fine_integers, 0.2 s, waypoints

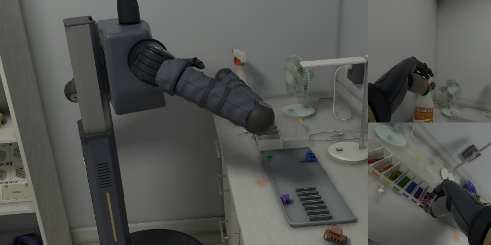R 446 -86 90, 0 0 -100, 98 -22 0, 5, tips 15 31 124, 16 59 126, 7 44 70, -10 41 63, -21 40 56. L 354 242 231, 89 -43 -13, -32 -40 -86, 15, tips 15 -32 124, 21 -62 125, 4 -62 125, -13 -62 121, -28 -64 109. Base. Camera -164 -1438 753, 23 89 -39, 96 -28 -8
44628,-8615,9025,24528,19600,-26,462,1499,3146,12419,1607,5860,12602,670,4357,7010,-988,4085,6262,-2116,3989,5642,35417,24203,23142,-15506,14350,-17649,1464,1456,-3195,12383,2141,-6153,12525,365,-6165,12522,-1258,-6218,12120,-2761,-6357,10937,0,0,0

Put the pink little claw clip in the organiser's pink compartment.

45377,-3502,9115,24383,19778,-23,0,1517,3485,12346,1585,5574,12523,662,4350,7079,-996,4097,6254,-2090,3985,5622,35405,24194,23124,-15501,14359,-17652,1471,1521,-3161,12406,2144,-6156,12524,367,-6178,12520,-1257,-6222,12117,-2753,-6363,10935,3,-8,-3
